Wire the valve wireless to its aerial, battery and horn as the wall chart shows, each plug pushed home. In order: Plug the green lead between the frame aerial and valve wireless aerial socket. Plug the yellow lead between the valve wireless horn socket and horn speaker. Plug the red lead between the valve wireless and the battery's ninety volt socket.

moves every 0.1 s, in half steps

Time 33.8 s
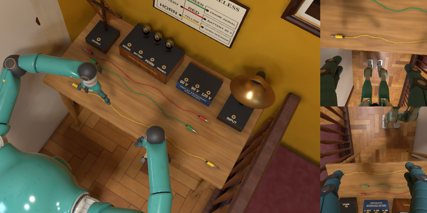C569 R513865336501600501414500551126t500425646i512574647m488574647e514810261 L446885406499600500586501449126t500575645i512426647m488426647e373836415

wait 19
B501499501
B502495503
B505489505
B507484507
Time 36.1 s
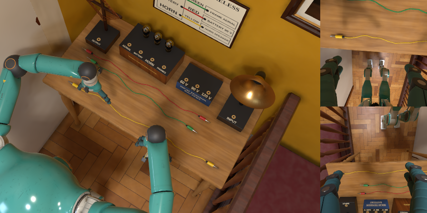C569 R514865337501600501414500550126t500425646i512574647m488574647e517810262 L447885406499600500587501450126t500575645i512426647m488426647e375836414

B509479509
B511475512
B513472514
B515469515
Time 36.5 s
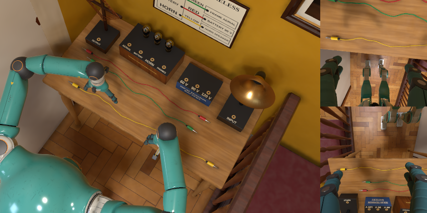C569 R523865339501600501412500548126t500425646i512574647m488574647e529810265 L454885407499600500588501453126t500575645i512426647m488426647e382836413

B516467516
B516465517
B516465517
B516465517
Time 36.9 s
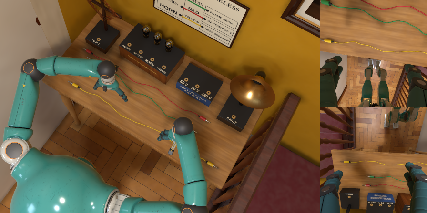C569 R539865345500600501410500543126t500425646i512574647m488574647e547810271 L466885409499600500591501458126t500575645i512426647m488426647e393836410

B516466516
B515467515
B514470514
B513473514
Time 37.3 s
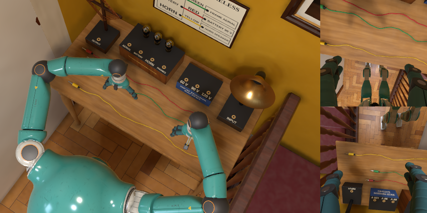C569 R553865351500600501408500538126t500425646i512574647m488574647e564810277 L477885411499600500593501462126t500575645i512426647m488426647e403836409

B511477512
B509481509
B506485506
B504490504
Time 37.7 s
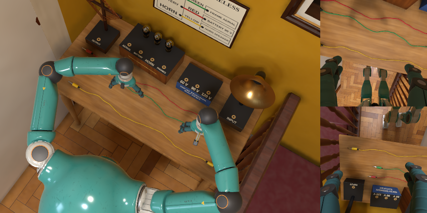C569 R560865355500600501406500535126t500425646i512574647m488574647e574810281 L483885412499600500594501465126t500575645i512426647m488426647e409836408

hold
hold
hold
hold
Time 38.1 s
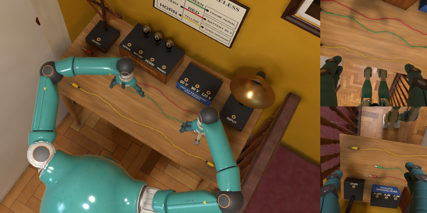C569 R561865355500600501406500535126t500425646i512574647m488574647e575810281 L483885412499600500594501465126t500575645i512426647m488426647e410836408

hold
hold
hold
R500506509505502507500t500502500i500498500m500498500 L497502507493492492500t500497500i500503500m500503500
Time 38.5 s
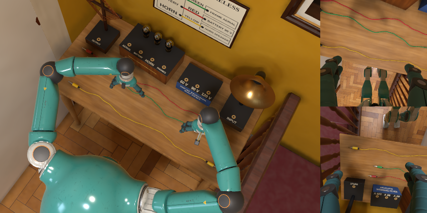C569 R561865355500600501406500535126t500425646i512574647m488574647e575810281 L484885412499600500594501465126t500575645i512426647m488426647e410836408

R501516516510506516500t500511500i500489500m500489500 L495504515484484483500t500489500i500511500m500511500
R501524525513508524500t500512500i500488500m500488500 L491506522476478477500t500488500i500512500m500512500
R502528532515508529500t500511499i500489499m500489499 L489508528469472472500t500489500i500511500m500511500
R501534538517512535500t500508499i500490499m500490499 L487510531465466467500t500492500i500511500m500511500
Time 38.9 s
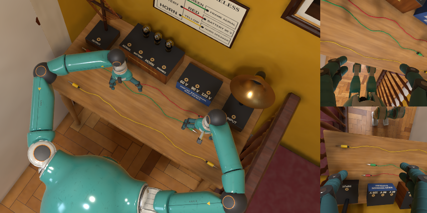C569 R561870360484598510410481539107t500437646i512561647m488561647e580816280 L482887416517597484597480483108t500563646i512438647m488438647e400842410

R501538540519514538500t500506500i500489500m500489500 L486512533459462465500t500494500i500511500m500511500
R501540540521514539500t500506500i500488500m500488500 L487514536459460465500t500495500i500511500m500511500
R501540540522516537500t500506500i500487499m500487499 L489514537459458465500t500494500i500511500m500511500
R501538540523518535500t500507500i500488495m500488495 L491512538461458466500t500493500i500511496m500511496
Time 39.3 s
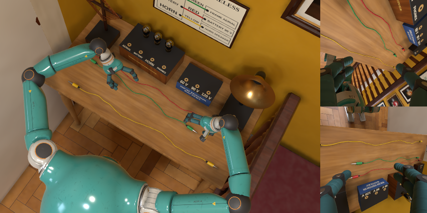C569 R560877369461588525422453543089t500444646i512550647m488550647e586826279 L480889422545583468589458516091t500557646i512449647m488449647e386854409

R499538539526520535500t500508500i500488489m500488489 L492512539463456467500t500492499i500511491m500511491
R499536535526522533500t500508500i500487485m500487485 L495512538464454469500t500492499i500513485m500513485
R498534532525524532500t500509497i500489489m500489489 L498512537464454469500t500491496i500511487m500511487
R494534530524526529500t500509493i500489494m500489494 L500512536463452471500t500491493i500511492m500511492
